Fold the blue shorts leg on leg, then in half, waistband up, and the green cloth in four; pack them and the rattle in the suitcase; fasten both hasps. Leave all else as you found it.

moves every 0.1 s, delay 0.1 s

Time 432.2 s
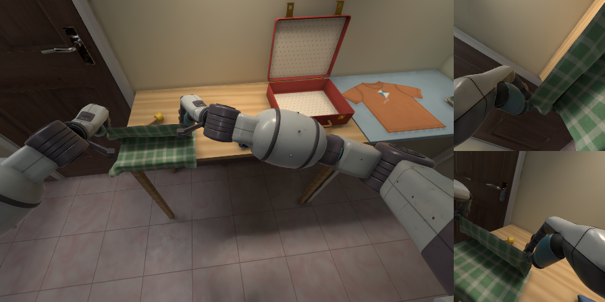C555 R463624365461588526470461587000t520551653i531564655m504557652e605605306 L389625357461584537496538408000t520447653i531435656m505441652e347595214 E494554

R502514484504501500500 L502514485504500498500
R501515485504501500500 L502514486503500499500
R501515487503501501500 L502514486503500500500
R501514487503501501500e503510488 L501513487503500500500
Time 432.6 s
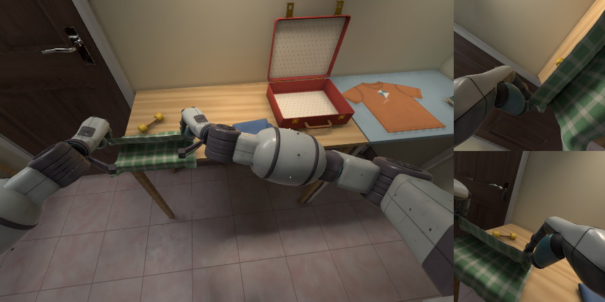C555 R464630359461587531471456585000t520551653i531564655m504557652e606611300 L390631351463583542496543410000t520447653i531435656m505441652e347596206 E494554

R502513486503501500500 L502512487503500499500
R502512487503500500500 L502512487503500499500
R501512488503500501500 L502512488503501499500
R501511489503501501500 L501511489
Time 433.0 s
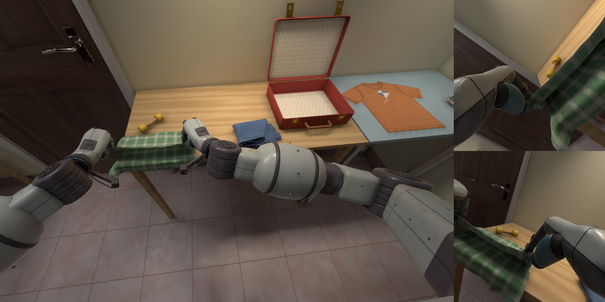C555 R464636353460585535472452583000t520551653i531564655m504557652e608616295 L391636346464581546496548412000t520447653i531435656m505441652e348596199 E494554

R501511489 L501511489502500500500
R501510490502500500500 L501510490503500500500
R501509490503500500500 L501509491e501501490
R501509490 L501508492502500500500
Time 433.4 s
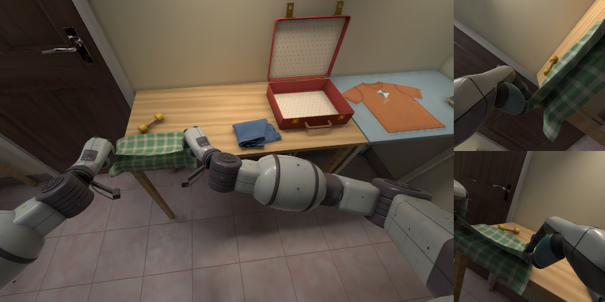C555 R465640349460583538473449582000t520551653i531564655m504557652e609620290 L391640341464580548496550414000t520447653i531435656m505441652e349597193 E494554

R501508492502501501500e501506493 L501508492502500499500
R500507493 L501507493
R500507494502500500500 L501506494501500500500
R500504496501500500500 L500503496
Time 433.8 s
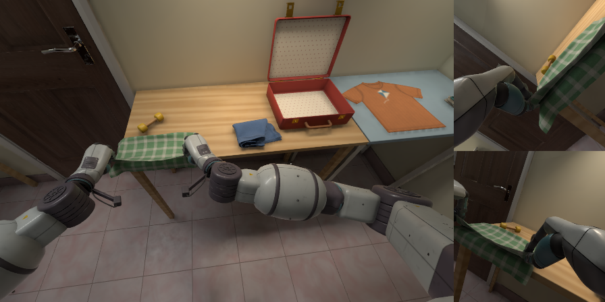C555 R465643346460582541474447581000t520551653i531564655m504557652e609622287 L392642338465579550496552415000t520447653i531435656m505441652e350598190 E494554

L500502498501500500500
R500500500
hold
hold
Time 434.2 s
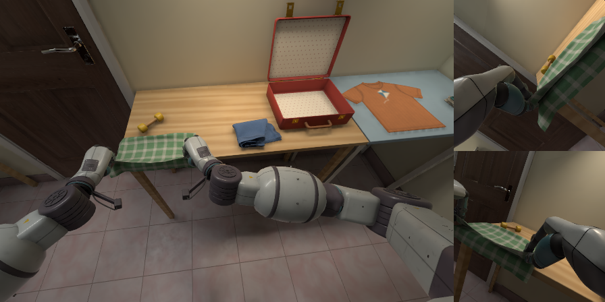C555 R465643345460582541474447581000t520551653i531564655m504557652e609622287 L392643338465578551496553415000t520447653i531435656m505441652e350598189 E494554

hold
R500501498502500500500 L500500498502500499500
R501501497504500501500 L500501497504500499500
R501502495506501502500 L501502495506500499500
R501502495507501502500 L501502494507501499500
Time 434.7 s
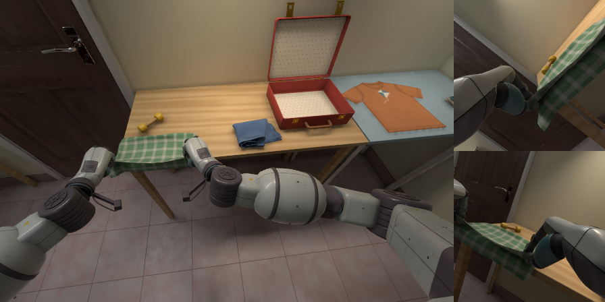C555 R466643345459580544475444579000t520551653i531564655m504557652e610624284 L392643337465577554497556417000t520447653i531435656m505441652e352600185 E494554

R500503494508500502500 L501503493508501499500
R500503494508500502500 L501503493508501498500e515514479
R501504493508501502500 L501504493508501498500e516515479
R501503494508501502500 L501503494508501499500e518515480
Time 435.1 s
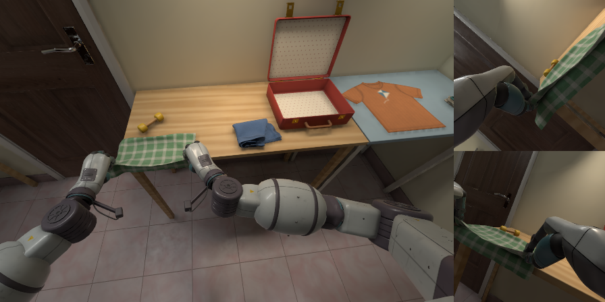C555 R466644342457572554477433571000t520551653i531564655m504557652e610628278 L392644334468570564497566425000t520447653i531435656m505441652e358606176 E494554

R500503495506500501500 L501503495507500499500
R500502497505500501500 L500502496505500499500
R500503497
hold
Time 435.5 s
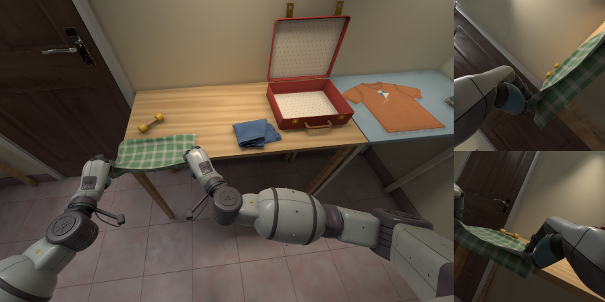C555 R466645341456568559478428566000t520551653i531564655m504557652e610630274 L392645332469566568497571430000t520447653i531435656m505441652e363611171 E494554

L500500500501500500500
hold
hold
hold
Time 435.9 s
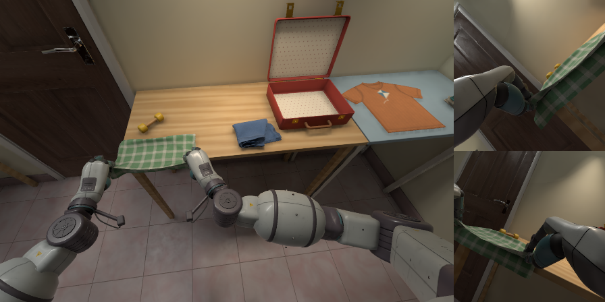C555 R466645341456568559479428566000t520551653i531564655m504557652e610630274 L392645332469565569497572431000t520447653i531435656m505441652e364611170 E494554

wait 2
R501500500t505530486i497478490m502495497 L501500500t505470485i497524489m501505497
R501501499t503509495i498498498m500509501 L501501499t503492495i498504497m500491501
R501501499t501480501i499521501m500529503e502499502 L501501498t502521500i499480500m498473503
R501501499t501470501i499529500m500532503 L501501498t502533500i499472500m500465503
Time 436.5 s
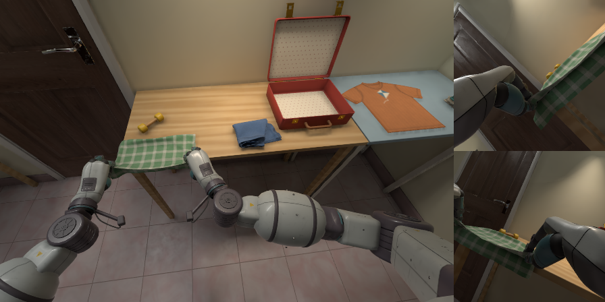C555 R466646341456568559479428566000t520551652i530566655m505562653e611630274 L393646332469565569497572431000t520447652i531434655m505437652e364611170 E494554

R501501499t501467501i499527499m501523500 L501501499t502535501i499474499m501473501
R501502498t500483499i500516498m502515499 L501501499t500518500i500484499
Rt500495499i500506499m501508499 L501502498t500505500i500494499
R501501499 L501502498i500498500
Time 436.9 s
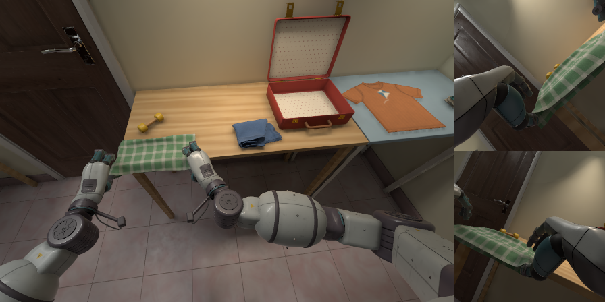C555 R467646340456568559479428566054t521520653i530595654m506594654e611630274 L393646331469565569497572431056t522481653i530405654m506405654e365612169 E494554

R502501499m500501500 L501502499
R502501498i500499500 L501501498
R501501495 L501499492
R501500491 L500498486
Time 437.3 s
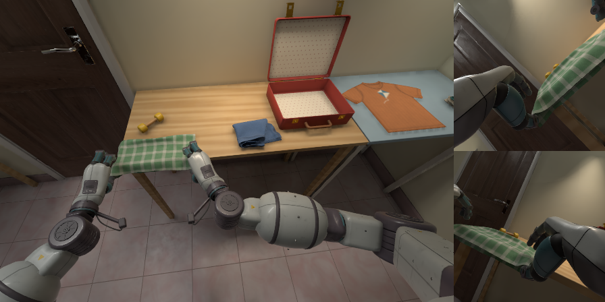C555 R467646339456568559479428566056t521520653i530596654m506596654e612630273 L394646330469565569497572431056t522480653i530404654m506404654e366612168 E494554

R502499488 L500497481e498489484
R503498486 L500496480e497487482
R503497485 L498495482500502500500e497485482
R504495486 L497496485500505499500
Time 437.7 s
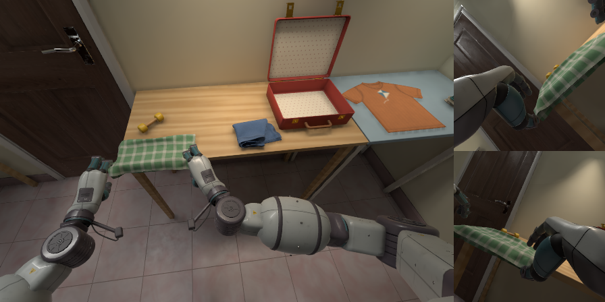C555 R468646334456568559479428566055t521520653i530596654m506596654e614630270 L394645322469565569497572431056t522480653i530404654m506404654e365606160 E494554

R504494488 L495494487500508498500
R505493488e506498499 L494493488500509497500
R506491490500500499500e508495501 L493492489501510496500
R508489491499500499500 L493493491501511497500
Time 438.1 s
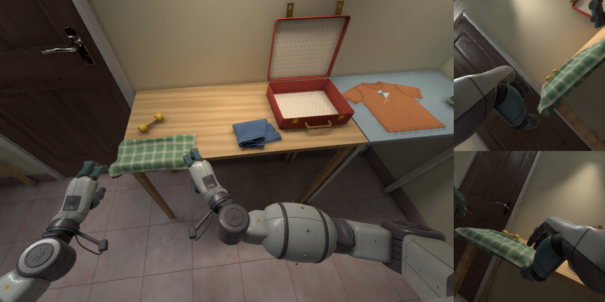C555 R471643328456568559478428566055t521520653i530596654m506596654e616629269 L392642317480566572491572432056t522480653i530404654m506404654e364599152 E494554

R510488492499500499500 L492492492500510497500
R511488494499499498500 L493492494500509497500
R510488496 L493492497501508497500
R510488498499500499500 L492493497500508498500
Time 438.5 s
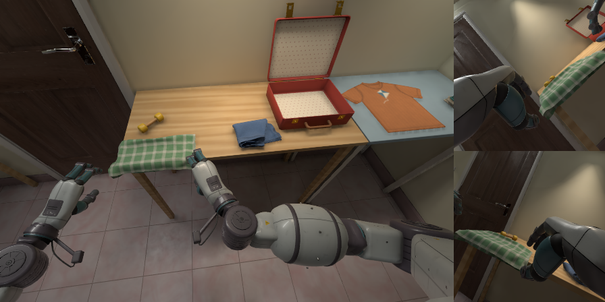C555 R475638326457569558476430567055t521520653i530596654m506596654e621626269 L389639314493566575484573434056t522480653i530404654m506404654e372603145 E494554

R509489498 L493494498500507498500
R507490500 L495495499500505498500e521520497
R504495500 L497497500e513513499
Le504504500
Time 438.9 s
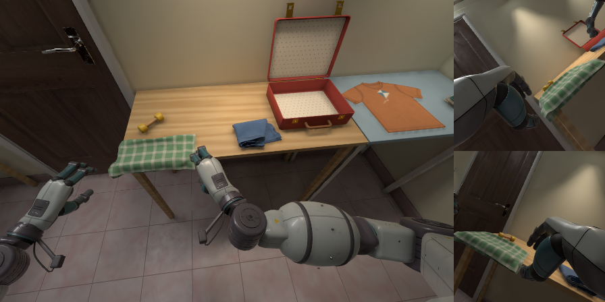C555 R479633325458570557476430568055t521520653i530596654m506596654e624624269 L387636313502566575480574436056t522480653i530404654m506404654e380610143 E494554

R500500500 Le500500500
Le500500500
Le500500500
Le500500500
L499500500t499502500i500498500m500498500
L496501501500502500500t499505500i500494500m500494500
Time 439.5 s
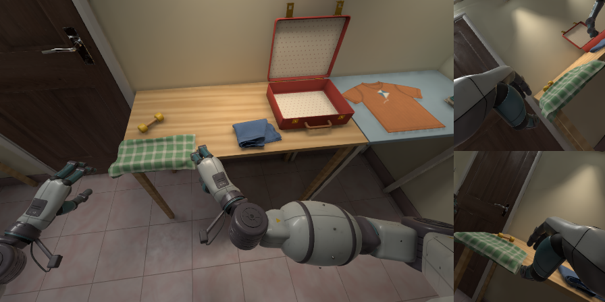C555 R479633325458570557476430568055t521520653i530596654m506596654e624624269 L387636313502566575480574436056t522481653i530404654m506404654e381611143 E494554

L493502502501505499500t500506500
L491502503502507498500t500504500i500496500m500496500e528532510
L490503504502507498500e521527513
L489503505501508498500e511519516
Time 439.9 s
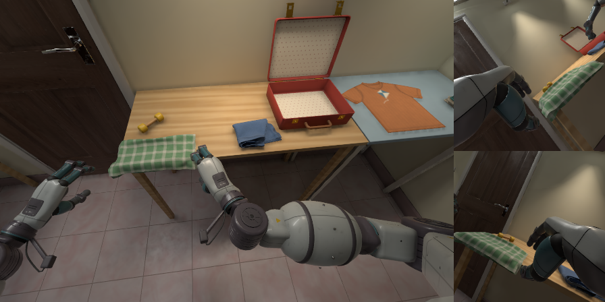C555 R479633325458570557476430568055t521520653i530596654m506596654e624624269 L384637313508564576476576439067t521486653i530398654m506398654e390622147 E494554

L489504505501509497500e504514518
L488504505502509497500
L488505506502510497500
L488505507502511497500
